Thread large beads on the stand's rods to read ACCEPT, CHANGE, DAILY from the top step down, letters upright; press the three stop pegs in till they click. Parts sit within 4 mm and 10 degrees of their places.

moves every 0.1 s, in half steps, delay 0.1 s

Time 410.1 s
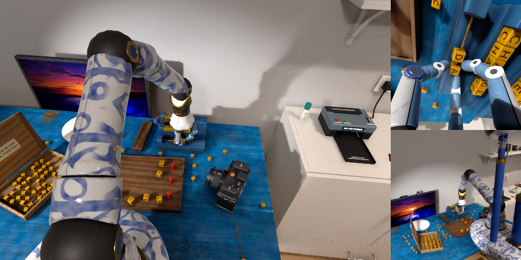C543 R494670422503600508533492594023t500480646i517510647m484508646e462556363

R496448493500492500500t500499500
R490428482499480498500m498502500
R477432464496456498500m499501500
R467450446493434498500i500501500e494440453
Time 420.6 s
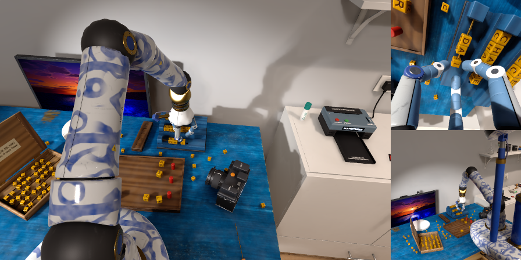C543 R493660419503600509530491595025t500480646i518510646m482510647e461548358

R474476399497556500500e454444450
R472494387497562500500e453452451
R469508384498566501500e458462454
R470520383498566501500
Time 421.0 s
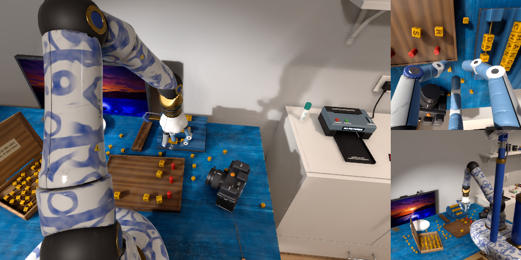C543 R487655398505600507565492576025t500479646i518510646m482510647e453535346

R470536383497564500500
R472550384499564498500
R472546394499560498500
R477534409499552498500
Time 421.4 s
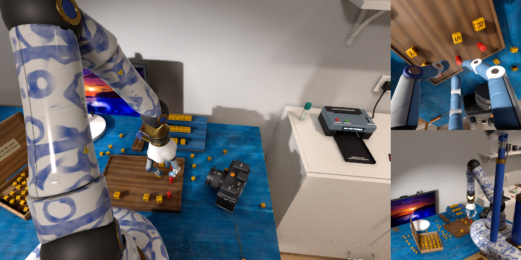C543 R480663373507600505593492535026t500479646i518510646m482510647e448530340

R485520439500534500500
R493508467500516500500
R497502487498506501500
hold
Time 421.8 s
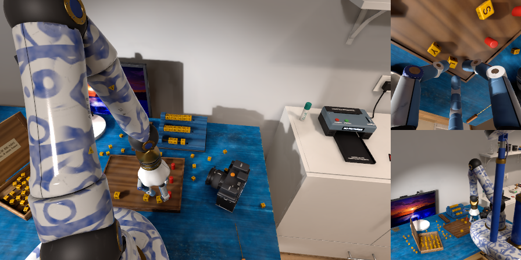C543 R477667358509600503599491508026t500479646i518510646m482510647e450529339

hold
hold
R500504500
R500510500
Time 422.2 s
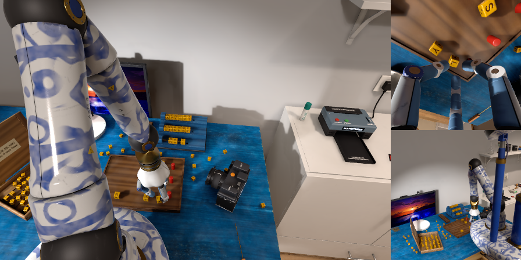C543 R477668358508600502599492507026t500479646i518510646m482510647e450529339

R498522501
R497530500
R500524500
R500514500
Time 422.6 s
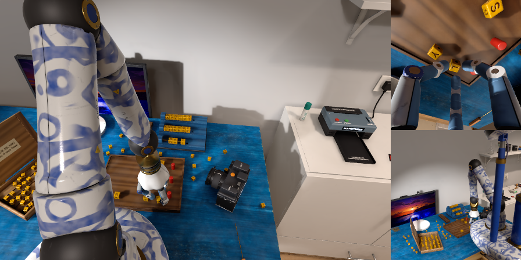C543 R476672358508600502599492507026t500479646i518510646m482510647e455532343

hold
hold
hold
Rt500503500i498499500m503498500
Rt500505500i496498500m505497500
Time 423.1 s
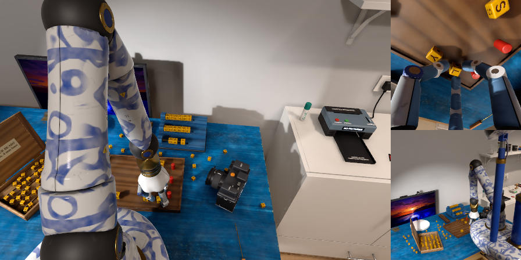C543 R476674358508600502599492508026t500479646i518510646m482510647e458533344

hold
Rt500505500i496498500m505497499
Rt500502499i497498499m504497498
Rt500503498i495497497m506497497
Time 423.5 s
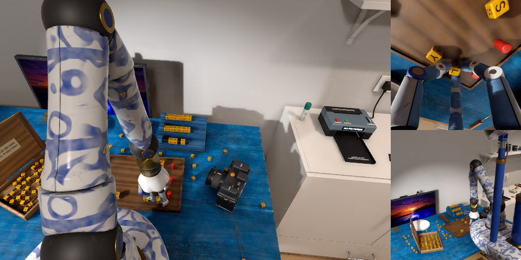C543 R476674358508600502599492508019t500483647i516509647m485509648e458533344

R500498500
R500490500m505498497
R501476502
R502450506499498498500
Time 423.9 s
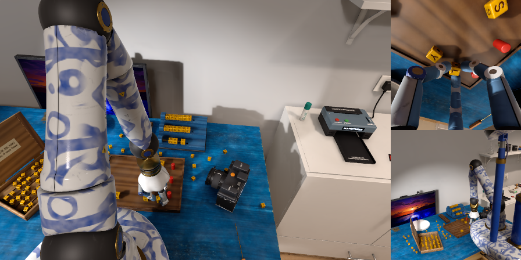C543 R476673358508600502599492508018t500483646i515509646m486508647e457532344

R507424515499492498500
R518424542500474500500
R533440572498458501500
R544466597498444501500
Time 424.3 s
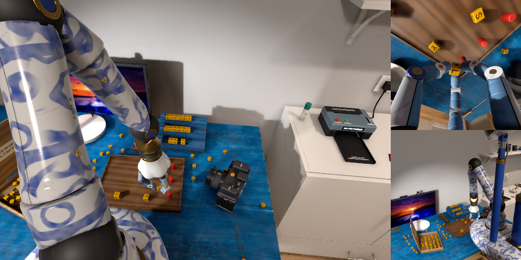C543 R478659362508600503598492517018t500483646i515509646m486508646e445526333

R550488610498436501500
R552498613500432500500e538538560
R551500614501432502500
R548502614501432502500
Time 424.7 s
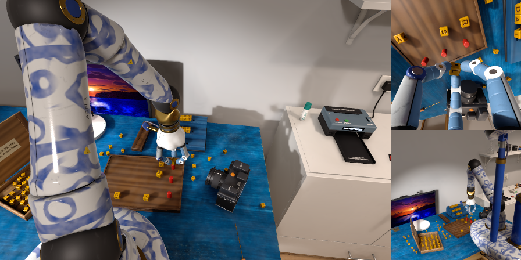C543 R489654385505600504580493560018t500483646i515509646m486508646e451531342

R550506613504434502500
R547510607506438500500
R541514594506444500500
R526510564504462499500
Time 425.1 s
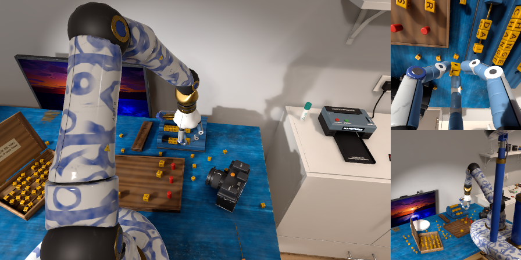C543 R500655410502600506542493591018t500483646i515509646m486508646e462542354

R514504535503480500500
R505500515503492500500
Rm504498499
hold
